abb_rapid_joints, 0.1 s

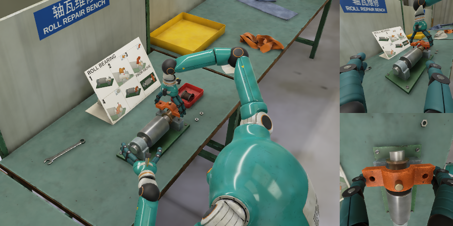R joints -22 127 44 96 -63 77 40, 474 -391 122, 0 0 -100, -97 25 0, 126, tips 0 -72 146, 12 80 142, -12 81 142. L joints 56 50 -29 138 37 -37 104, 458 -25 195, 50 -87 -7, -85 -47 -23, 126, tips 0 75 145, 12 -74 147, -12 -74 147. Torso joints 391. Base. Camera 20 917 1258, 25 -72 -65, -94 -34 2
T_ROB_R: MoveAbsJ [-22.3,127.4,44.3,96.4,-63.0,77.3,39.6], vmax, fine, tool0;
T_ROB_R: g_MoveTo 126.1;
T_ROB_R: Set_thumb [0.0,-72.5,145.9];
T_ROB_R: Set_index [11.5,80.4,142.3];
T_ROB_R: Set_middle [-11.5,80.5,142.0];
T_ROB_L: MoveAbsJ [56.2,50.0,-29.4,138.1,37.1,-36.8,104.5], vmax, fine, tool0;
T_ROB_L: g_MoveTo 126.1;
T_ROB_L: Set_thumb [0.0,75.1,145.4];
T_ROB_L: Set_index [11.5,-74.1,146.5];
T_ROB_L: Set_middle [-11.5,-74.1,146.5];
Set_torso [391.2];
Set_base [0.0,0.0,0.0];

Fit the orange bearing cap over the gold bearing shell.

T_ROB_R: MoveAbsJ [-23.3,128.0,43.8,96.7,-63.1,75.6,39.7], vmax, fine, tool0;
T_ROB_R: g_MoveTo 120.3;
T_ROB_R: Set_thumb [0.0,-40.3,151.4];
T_ROB_R: Set_index [11.5,54.6,150.0];
T_ROB_R: Set_middle [-11.5,56.7,149.5];
T_ROB_L: MoveAbsJ [56.1,50.0,-29.4,138.2,37.1,-36.8,104.5], vmax, fine, tool0;
Set_base [0.1,0.1,0.0];
